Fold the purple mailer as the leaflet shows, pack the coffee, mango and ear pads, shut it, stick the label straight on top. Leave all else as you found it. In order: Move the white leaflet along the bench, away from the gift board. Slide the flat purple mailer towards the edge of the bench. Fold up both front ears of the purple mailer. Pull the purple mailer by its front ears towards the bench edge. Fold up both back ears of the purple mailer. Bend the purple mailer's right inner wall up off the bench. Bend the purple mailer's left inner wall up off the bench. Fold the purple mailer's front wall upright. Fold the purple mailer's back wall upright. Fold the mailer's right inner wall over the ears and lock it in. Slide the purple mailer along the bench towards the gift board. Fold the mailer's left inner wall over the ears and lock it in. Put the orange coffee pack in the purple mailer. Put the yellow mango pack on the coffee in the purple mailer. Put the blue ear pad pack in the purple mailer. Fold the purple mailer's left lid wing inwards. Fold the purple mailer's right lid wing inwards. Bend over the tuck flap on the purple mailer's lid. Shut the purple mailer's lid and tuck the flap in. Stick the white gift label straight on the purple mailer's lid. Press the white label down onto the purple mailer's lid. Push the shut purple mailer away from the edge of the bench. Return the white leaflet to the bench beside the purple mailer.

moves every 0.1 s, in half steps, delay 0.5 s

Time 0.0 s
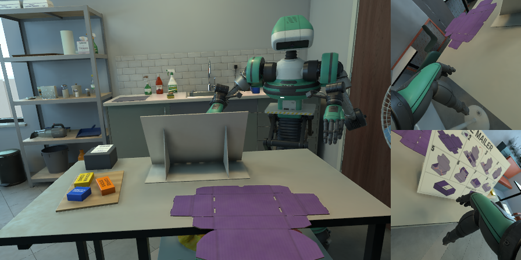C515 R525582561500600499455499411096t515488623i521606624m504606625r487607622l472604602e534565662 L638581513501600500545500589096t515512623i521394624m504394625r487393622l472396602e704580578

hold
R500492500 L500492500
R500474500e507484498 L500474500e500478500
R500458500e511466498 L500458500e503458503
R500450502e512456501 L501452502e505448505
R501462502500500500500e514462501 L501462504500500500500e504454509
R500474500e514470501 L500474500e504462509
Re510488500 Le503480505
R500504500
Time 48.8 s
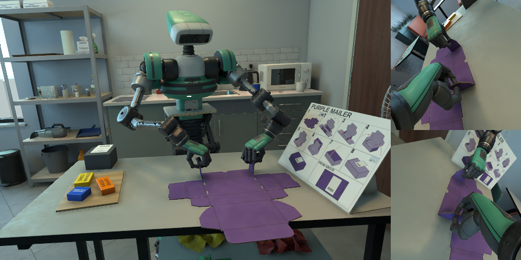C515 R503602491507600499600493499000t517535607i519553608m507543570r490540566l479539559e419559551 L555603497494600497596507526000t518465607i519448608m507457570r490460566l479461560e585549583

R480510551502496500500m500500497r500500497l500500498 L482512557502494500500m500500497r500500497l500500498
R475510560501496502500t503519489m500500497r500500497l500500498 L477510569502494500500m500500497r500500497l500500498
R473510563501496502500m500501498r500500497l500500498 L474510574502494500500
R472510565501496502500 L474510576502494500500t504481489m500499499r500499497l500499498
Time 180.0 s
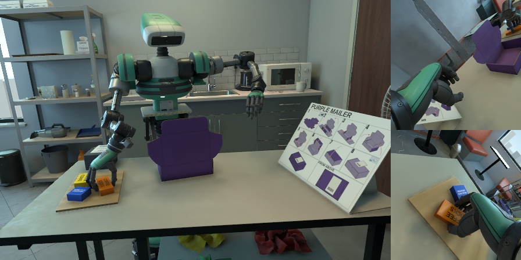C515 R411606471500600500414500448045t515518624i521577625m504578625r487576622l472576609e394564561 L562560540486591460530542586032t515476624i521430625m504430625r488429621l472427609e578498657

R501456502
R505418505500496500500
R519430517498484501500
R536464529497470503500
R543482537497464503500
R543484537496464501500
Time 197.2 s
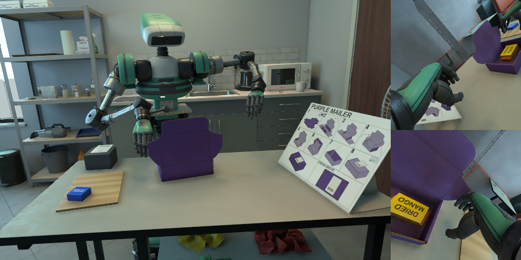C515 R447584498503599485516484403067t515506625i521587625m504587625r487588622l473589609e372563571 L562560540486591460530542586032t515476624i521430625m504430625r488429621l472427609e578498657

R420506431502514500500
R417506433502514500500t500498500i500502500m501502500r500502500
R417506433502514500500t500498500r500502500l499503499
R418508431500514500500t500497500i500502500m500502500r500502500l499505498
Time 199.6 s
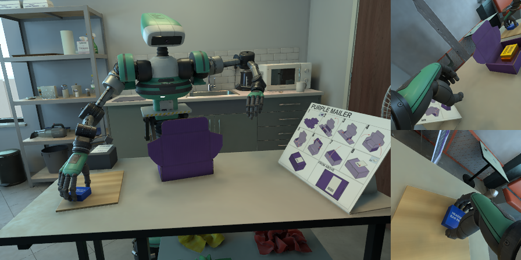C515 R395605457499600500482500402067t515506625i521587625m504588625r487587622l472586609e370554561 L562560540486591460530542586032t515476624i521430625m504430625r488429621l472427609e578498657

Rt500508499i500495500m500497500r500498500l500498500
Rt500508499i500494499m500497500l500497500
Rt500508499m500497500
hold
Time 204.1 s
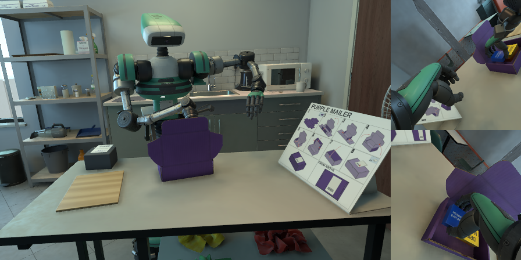C515 R503591513501600494525494403054t515512625i521580625m504581625r488580621l473578609e416565565 L562559540486591460530542586032t515476624i521430625m504430625r488429621l472427609e578498657

Rt500502500i500499500m500499500
Rt500499500i500501500m500501500r500501500l500501500
Rt500499500i500501500m500502500r500502500l500502500
Rt500499500i500502500m500502500r500502500l500503500
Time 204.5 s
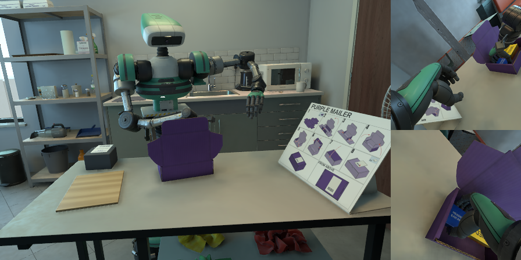C515 R502604512500600500525500403054t515512625i521580625m504581625r488580621l473578609e415567567 L562560540486591460530542586032t515476624i521430625m504430625r488429621l472427609e578498657

Rt500498500i500503500m500503500r500503500l500503500
Rt500495500i500506500m500506500r500507500l500507500
Rt500495500i500506500m500507500l500510500
Rm500506500
Rm500504500
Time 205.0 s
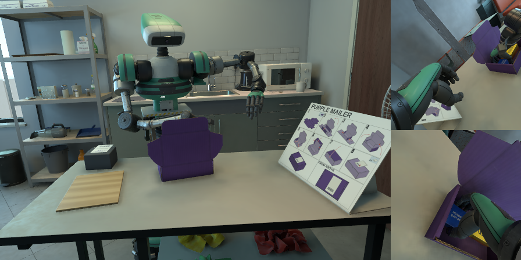C515 R501606512500600500525500403058t515510625i521582625m504582625r488582621l473580609e414567567 L562560540486591460530542586032t515476624i521430625m504430625r488429621l472427609e578498657

Rr500501500l500501500
hold
hold
hold
hold
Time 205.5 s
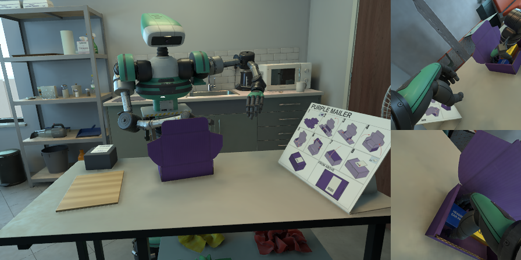C515 R501606512500600500525500403069t515505625i521588625m504589625r488588621l472590609e414568567 L562560540486591460530542586032t515476624i521430625m504430625r488429621l472427609e578498657

Rm500500501
hold
Rm500499500
hold
R500494500m500499500 L497502497501500502500t500502500i500498500m500498500r500498500l500498500
R500460500m500499500 L476520480508496508500
R500426500498498500500e498486481 L454542460517492516500t500503500i500497500m500497500r500497500l500497500
R500422500488498497500 L444552452522492520500t500503500
R495436503479500493500t500502500i500497500m500497500r500497500l500497501 L444552450522490520500t500503500i500497500m500497500r500497500l500497500
R483450510480500489500m500499500 L446552450522488520500t500503500
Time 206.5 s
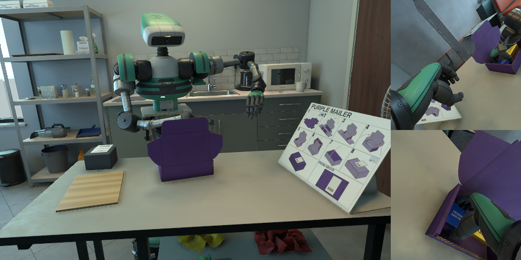C515 R501606512500600500525500403070t515504625i521589625m504590625r488589621l472591609e414568567 L562560540486591460530542586032t515477624i521430625m504430625r488429621l472427609e578498657

R468462515489498485500t500507500i499495500m500498499r500494500l500494500 L444550452522488520500t500503500i500497500m500497500r500498500l500497500
R446482520501496480500t500503500i500495500m500495500l500497500 L444550452522490520500t500503500i500497500m500497500r500498500
R428496524512496476500t500506500i500492500m500492500r500493500l500496499 L444552450520490519500r500497500l500498500
R419502528516496475500t500509500i500489500m500488500r500489500l500492500 L444552450520490519500t500503500i500497500m500497500r500497500l500497500
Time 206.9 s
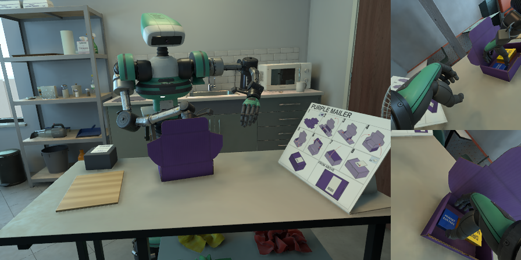C515 R501592512502600494526494404070t515504625i521589625m504589626r488589621l472591609e414566565 L552569532476593472521534592038t515480624i521427625m504427625r488426622l472424609e581507648

R419502528516494475500t500511500i500488500m500488500r500488500l500488500e392502538 L447548454520490519500m500498500
R419502528517494473500t500510500i500488500m500488500r500488500l500488500 L467530474512494511500
R426500526516494475500t500510500i500496500m500495500r500495500l500494500 L488510491503498503500
R455498518510496486500t500505500i500496500m500495500r500496500l500495500
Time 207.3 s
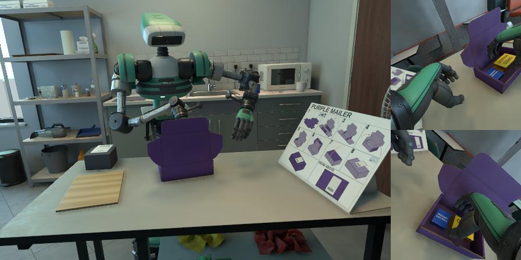C515 R492586516515598489526485405059t515509625i521583625m504584625r488583621l473585609e403569568 L539580521463592485509520598045t514483624i521423625m504423625r488423622l472421609e579527635

Rt500504500 L501498502
Rt500502499i500499500m500499500
Rt500507498i500497499m500498499
Rt500502500i500499500m500499500
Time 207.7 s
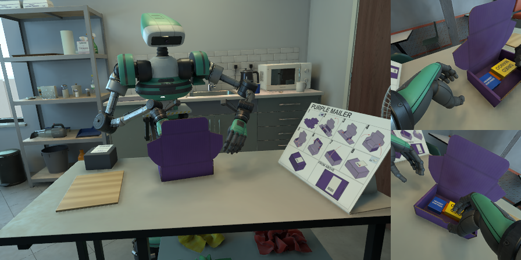C515 R475586521534594502527492404033t515521625i521568625m504569625r488569621l473571609e380570577 L530589514454589493503509600050t514485624i521421625m504421625r488421621l472418609e573539623

Rt500505500i500498500m500498500
Rt500506499i500497500m500498500
Rt499499500i500501500m500501500
R500516498500500498500i500501500m500500501r500499500l500499500 L501500488
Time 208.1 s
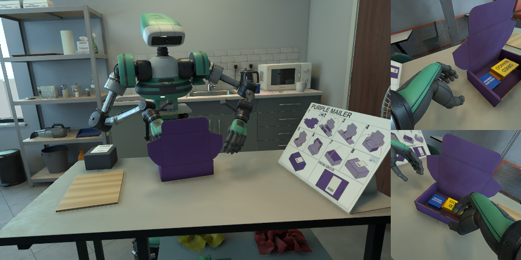C515 R472586523537593505528493404025t516527624i521566625m504567625r488566621l473568609e372568580 L530588514454589493502509600050t514486624i521421625m504421625r488421621l472418609e573539623

R499546498t500496501m500500501 L498500465
R499558498t500503501i500496501m500495500r500495500l500495500 L496500448
R499546496500502500500i500496500m500494499 L497500442
R501528496t500505500i500495500m500494499r500495500l500495500 L499500454e483504459
